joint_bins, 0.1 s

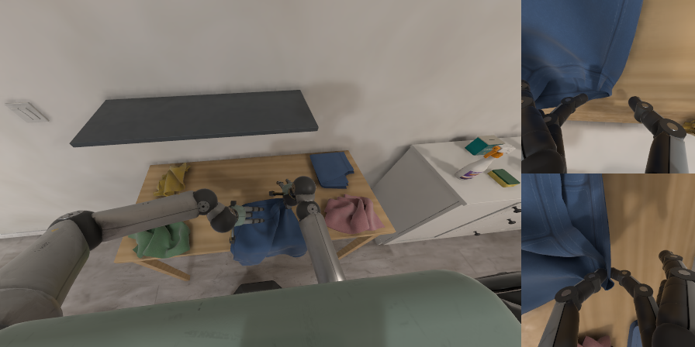R joints -4 -3 -7 110 6 -85 -1, 512 -161 67, 36 10 -93, 93 -1 36, 0, tips 0 -10 146, 23 78 145, 0 6 148, -23 87 142. L joints 50 33 -86 113 -58 -62 45, 461 51 75, 48 -13 -87, 19 98 -4, 59, tips 0 39 145, 23 -103 129, 0 -37 146, -23 -99 133. Torso joints 828. Base. Head -6 52. Camera 129 -7 768, 61 -6 -79, -10 -99 0

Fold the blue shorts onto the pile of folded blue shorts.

128 128 128 128 128 128 128 0 128 128 128 128 128 128 128 128 128 128 128 128 125 128 131 128 128 127 126 121 128 128 128 128 128 128 128 128 128 128 128 128 128 128 128 128 128 128
